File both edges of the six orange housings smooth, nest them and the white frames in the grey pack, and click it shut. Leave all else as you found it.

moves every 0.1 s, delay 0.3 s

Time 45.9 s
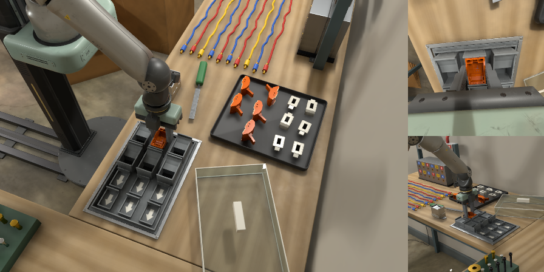C555 R473693385500600498594500466035e410573406

R500500501500500500510
R500500501500500500508
hold
hold
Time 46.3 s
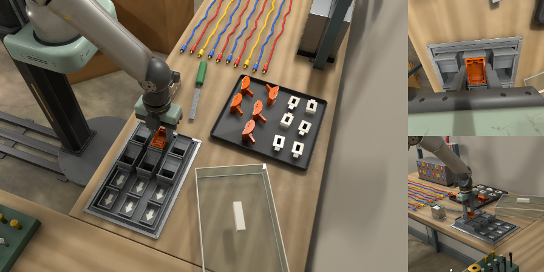C555 R473693385499600498594500466035e410573406

R500496499
R500488499
R506482502500504499500
R518480507499512496500
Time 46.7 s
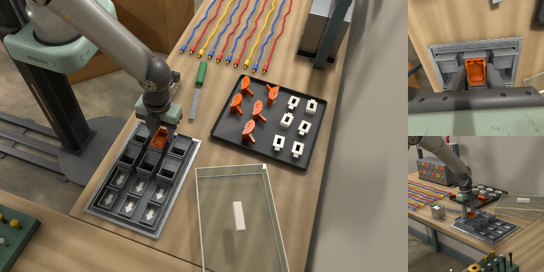C555 R473693385500600498594500466043e410573406

R532487513499521494527e513493510
R545496518500529491500
R554503521501535489500
R557504523501537488500
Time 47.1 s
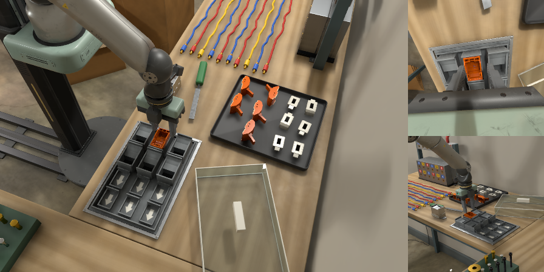C555 R477686386502600497591497458043e410569410

R558504523503537488500
R557504523504537487500
R557504522505537487500
R556503523507536486500
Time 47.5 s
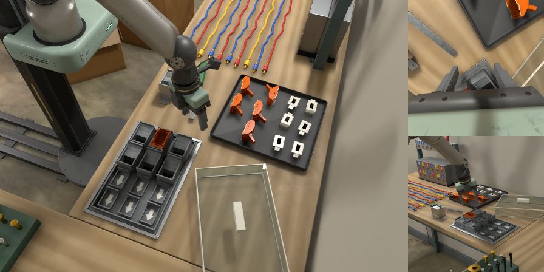C555 R499686396515599494558486420070e424569416

R551503520508532487500
R543503517507527488500
R533502513505521491500
R522501509504514494500
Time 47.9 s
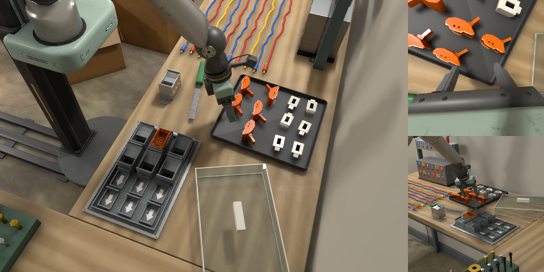C555 R524688406530595490503488401070e441572428

R512501504502508496500
R505500501
hold
hold
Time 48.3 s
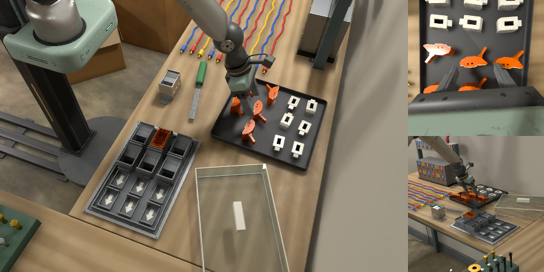C555 R540689412539591487469499405070e451575437

hold
hold
R499509500
R498518500
R499522500
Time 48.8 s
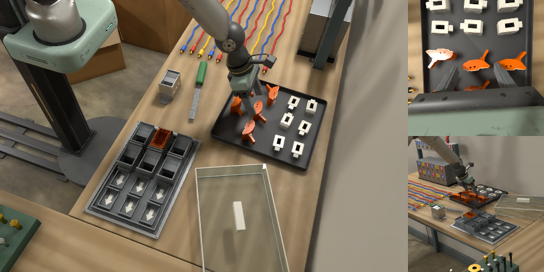C555 R541689413540591486467500406070e452575438

R500519500
R500511500500501500500
hold
R500500500
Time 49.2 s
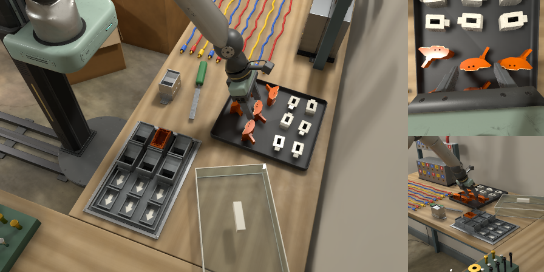C555 R540695413540591486467500406070e455578438

hold
R500500500500500500487
hold
hold
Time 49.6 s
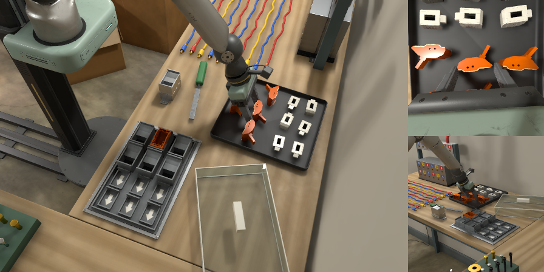C555 R540698413540591485466500406070e456580438

hold
R500498500500499500496
R500490500
R499481501501500501500
R491473504503501507500
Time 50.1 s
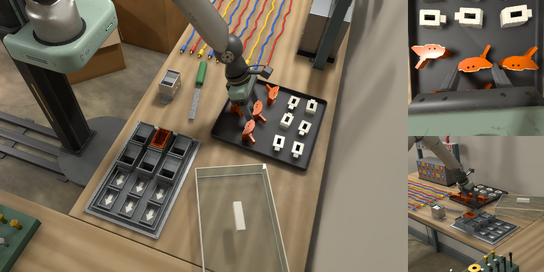C555 R540698413540591486466500406061e456580438

R481470507506500514500
R467475512510500524500
R455482517513500534500
R448485522515500540500
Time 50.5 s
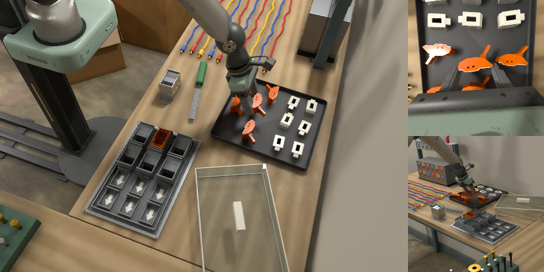C555 R538689414533594488466500406061e452576437

R445486523516500542500e514522493
R444486522517500542500
R446487521516501542500
R453489519514500538500
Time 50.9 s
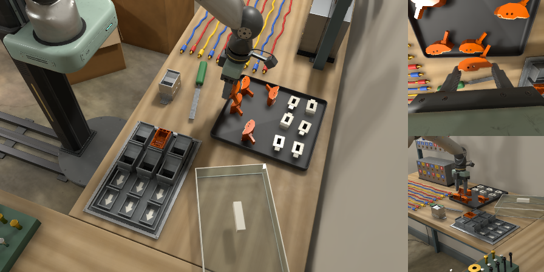C555 R518680421483598507466501406061e451576435

R462492515512500531500
R472495511509500522500
R482498507505500515500
R492499503502500508500
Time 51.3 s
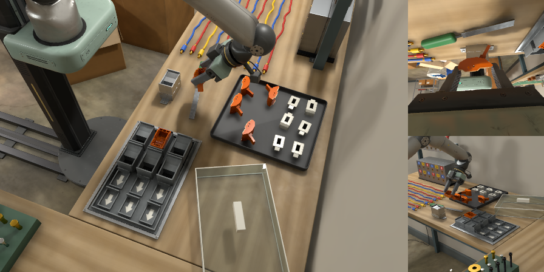C555 R496675430433569526465501406061e458587433

R498500501
hold
hold
R492500502
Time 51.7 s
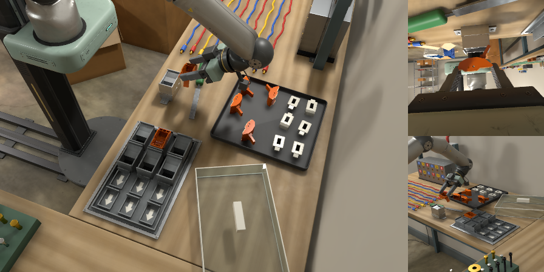C555 R489674432421553530465500406061e461593432

R483500506
R474499510
R471501512499500499500
R476508509
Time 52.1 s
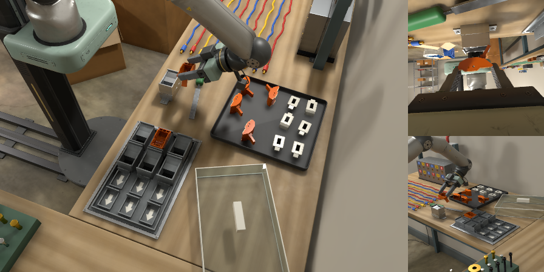C555 R487674433421554530465500406061e461592432

R485516505
R494519502e501508494
R498516500
R499511499
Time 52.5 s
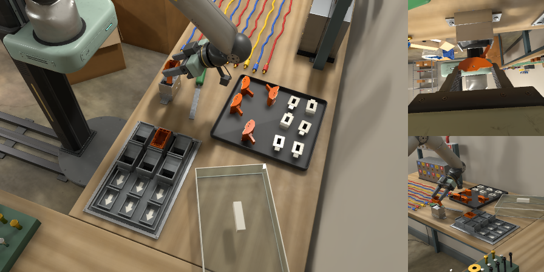C555 R476676437422555529465500406061e456584433

R500506500
R499503500
R498501500501500502500
R499501500502500506500
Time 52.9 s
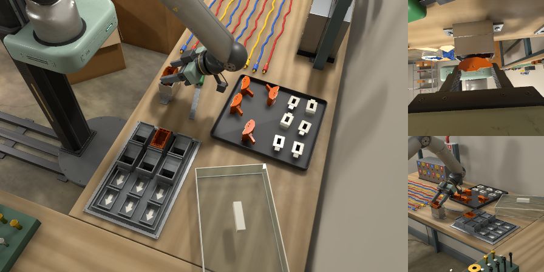C555 R474682437421554529465500406061e457587431

R500503500503500509500
R501503500503500507500
R500503499502500505500
hold
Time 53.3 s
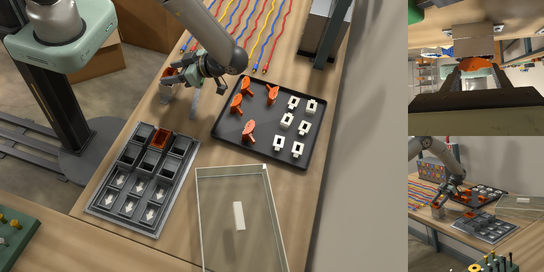C555 R474683437419549530465499406061e458589430

R500501500501500501500
hold
hold
R500500500500500500511
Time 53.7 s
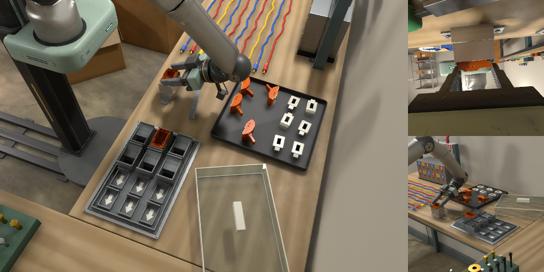C555 R475684437416543531465499406061e461595430

hold
hold
hold
R500495500
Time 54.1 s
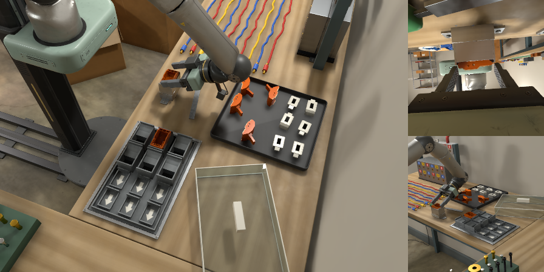C555 R475684437415543531465500406072e461595430

R500486500
R502481501501495497500
R506483502502486492500
R510491503503477488473
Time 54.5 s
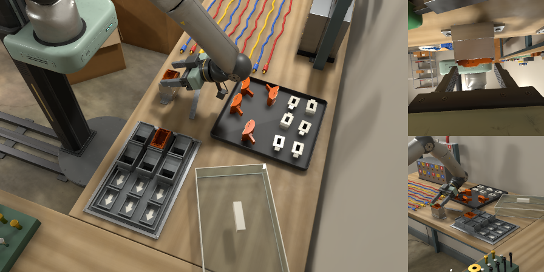C555 R475683437415543531465500406072e461595430

R514502504504468484500
R517509504504463484500
R519512505503460486500
R520514504502458488500e501487521
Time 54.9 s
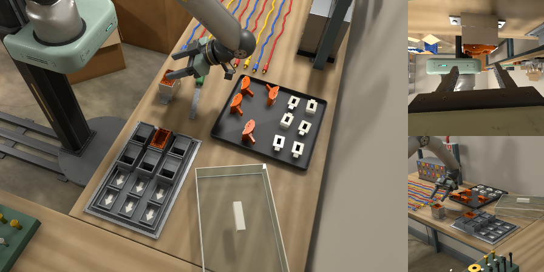C555 R478677438417554511491507401054e459587434

R520514505500458491500e502490520
R521514505498458494500
R522515506496458497500
R520515506494461499500
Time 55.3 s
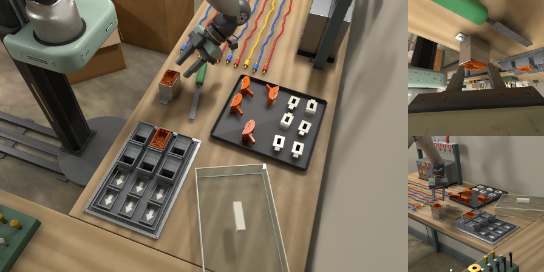C555 R486683440437570467552507415045e459580444

R517514505494467500500
R513511504495475501500
R509508503496483501500
R506504501497490500500e503503503
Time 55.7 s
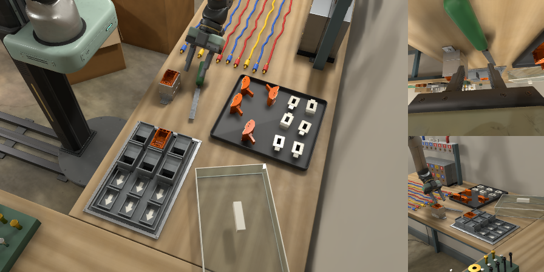C555 R496690443474567431594501466045e462579457

hold
R500500499
hold
hold
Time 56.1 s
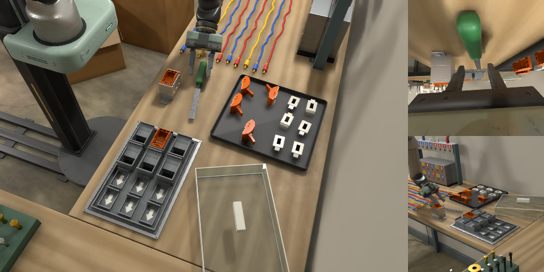C555 R499692444486564424599501483045e464580460

R501508502500499500500
R501515504500498499500
R501518503
R500516501
R500509500
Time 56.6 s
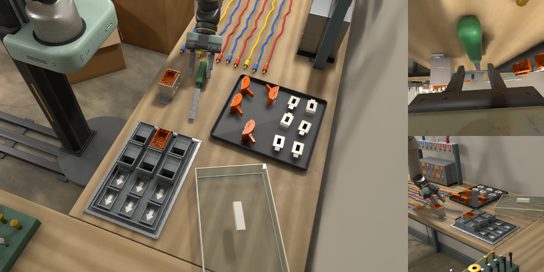C555 R499696445488564424599500484045e466582461

hold
R500500500
hold
R500500500501500500493
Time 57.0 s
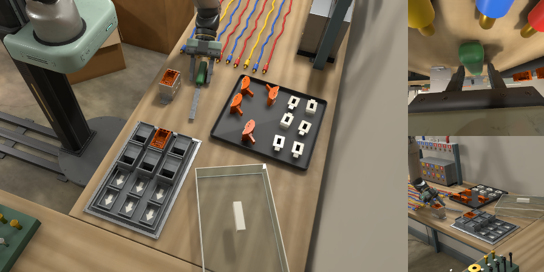C555 R499700445488564424599500484045e468585461

hold
R500500500500500500493
hold
R500500500500500500493
hold
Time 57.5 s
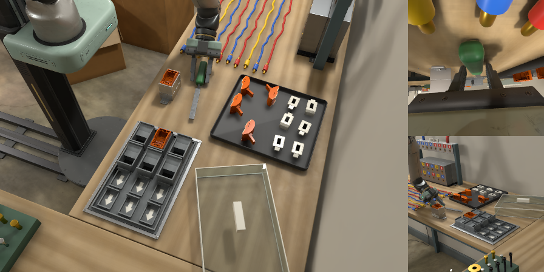C555 R499700445488565425599500484038e467585461

R500500500500500500493
hold
R500498500
R500490500500500500504
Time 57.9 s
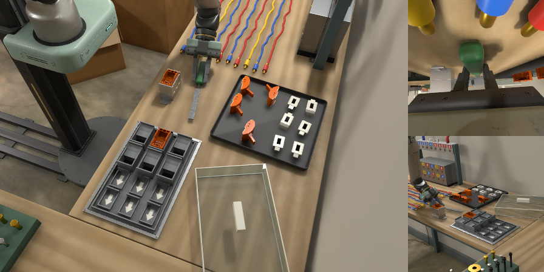C555 R499700445488565425599500484026e467585461

R500481500500501500500
R499472498500507500500
R497467496500516499500
R495471493500527498500
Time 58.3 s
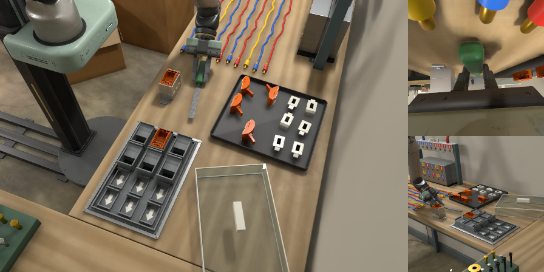C555 R499698445488565425599500484025e467584461

R493477490500536497500e498503484
R492483488500542497500e500508479
R490487486501544497500e499509477
R489490486501543496500e496507474
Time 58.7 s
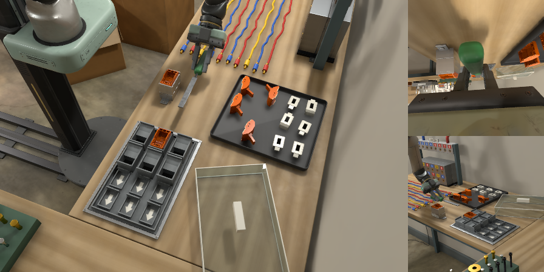C555 R498685443472565430592498461025e462578459

R487493484502543496500
R485497484503543495500
R485501484503542495500
R486503486503537496500
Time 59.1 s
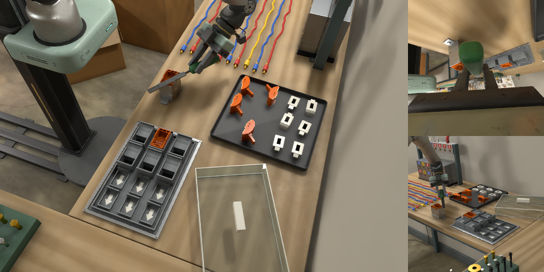C555 R494679437438568461549495413025e461581449

R488505488503530497500
R491504491502521498500
R494503494501513498500
R497501498500507499500
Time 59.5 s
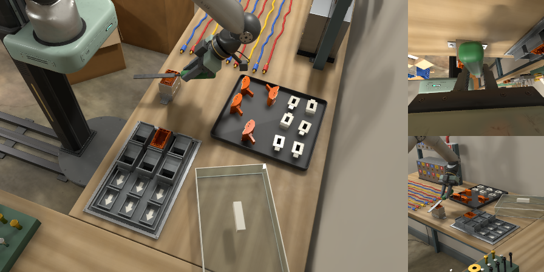C555 R487679430433574507488498401025e455581435

hold
R500500500
hold
R500501500500499499500
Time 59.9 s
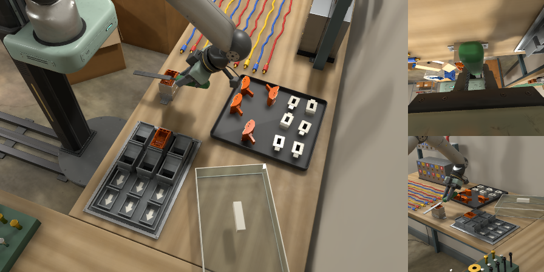C555 R484680427438575523465500406025e451580430

R500507500500499498500
R502511499499499497500
R512507496499499497500
R522500493499500497500
R527498490498500497500
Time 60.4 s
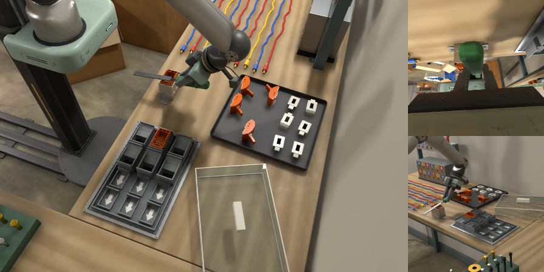C555 R484682428439576523466501406025e451581429

R524498491498500497500
R505501499499500497500e498499497
R485504507499500497500
R476504511499500497500
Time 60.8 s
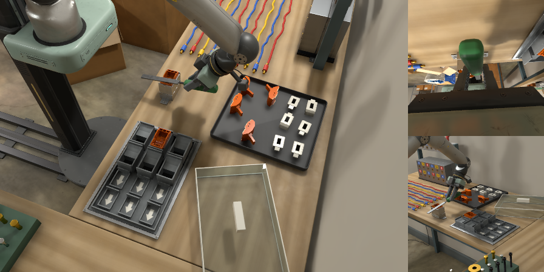C555 R492682425441578521466500406026e455585430

R479503511499500497500
R497500503
R517497496500500499500
R527496492499500499500
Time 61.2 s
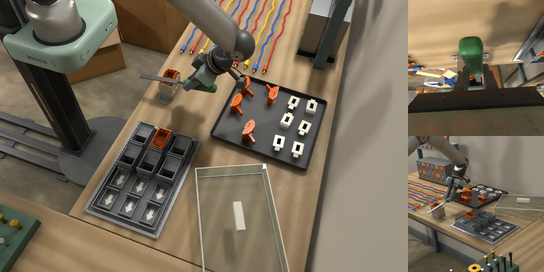C555 R489684427444580520466500406026e452581429

R524496493499500498500
R505498500499500498500
R485501508499500498500
R475502512499500497500
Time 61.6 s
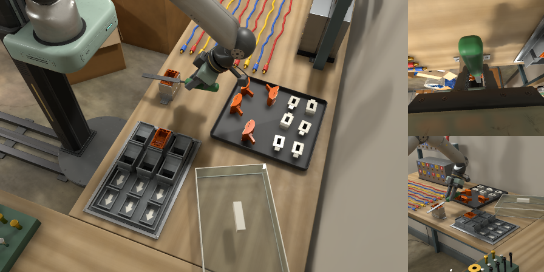C555 R493683426446582520466500406025e453582430

R478502511
R498500504500501498500
R518497496
R527497494499500498500
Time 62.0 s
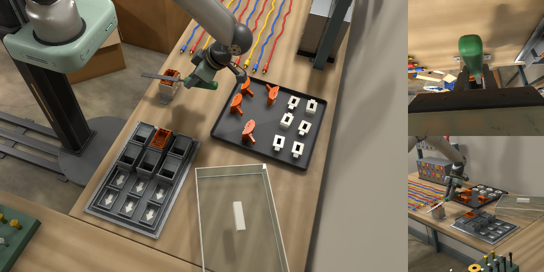C555 R489683428448584518467500406026e450578431

R525497495
R507500504499500497500e499500499
R487503513
R477504518499500497500
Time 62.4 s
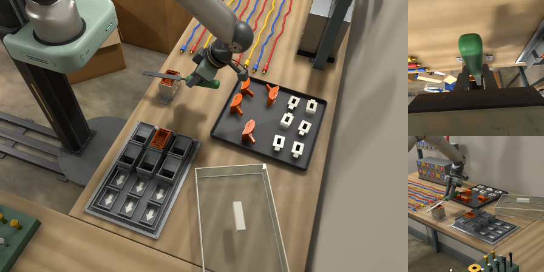C555 R494682428450585518466500406026e451579432

R481504518499500497500
R501501511
R521498504500500499500
R530498501499500498500
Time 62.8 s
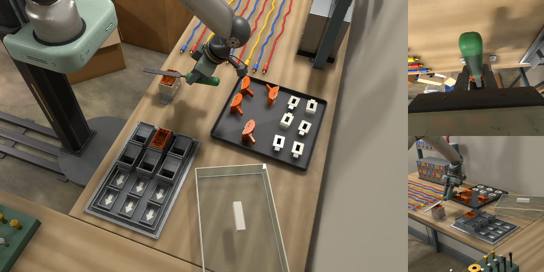C555 R491683433453587517467500406026e449575433

R527500501499500496500
R506503504499500496500
R485504507
R475504509499500497500
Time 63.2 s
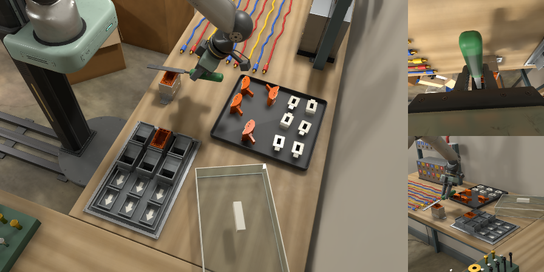C555 R497683436455588516467500406026e451577435

R477504508
R496500500499500498500
R516497492
R525496488499500499500
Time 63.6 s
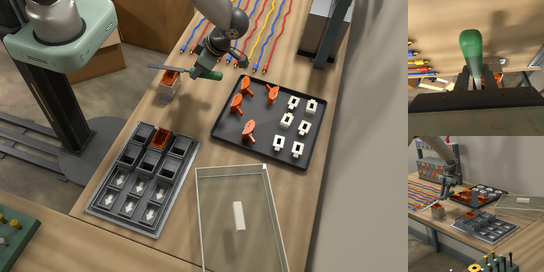C555 R494684439459590515467500406026e449573436

R523496489499500498500
R504499496499499497500
R483502504499499497500
R473502507498500497500
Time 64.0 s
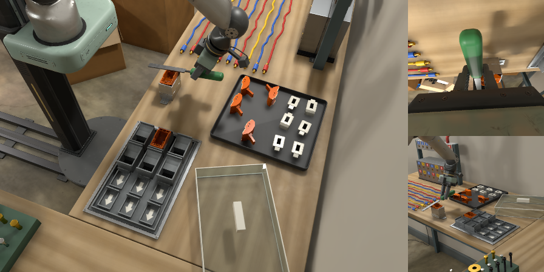C555 R497683437460590515466500406025e450574436

R477502506499500497500e484485501
R496500499e494497497
R515498491499499499500e505507496
R525497487499499498500e509510497
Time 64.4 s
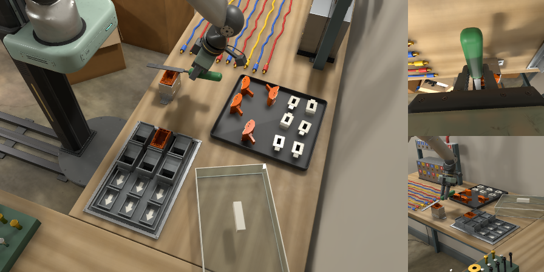C555 R492684437464592513466500406026e445569436

R524497488e510512497
R516504496501500504500
R509510505503500509500
R504508506503500507500
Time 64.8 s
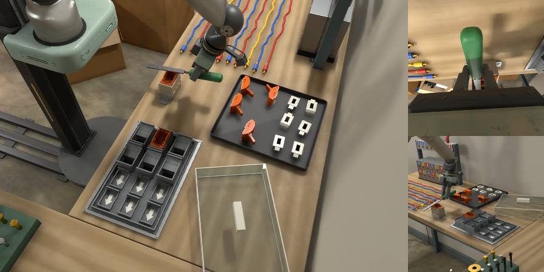C555 R497683434465593513467500406026e447572435

hold
hold
hold
hold
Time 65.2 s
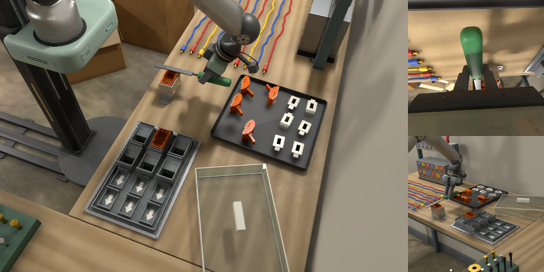C555 R502685435457589516467500406025e454580434

R506509500501500504500
R509517501503500508500
R497513504
R482502508500500500500
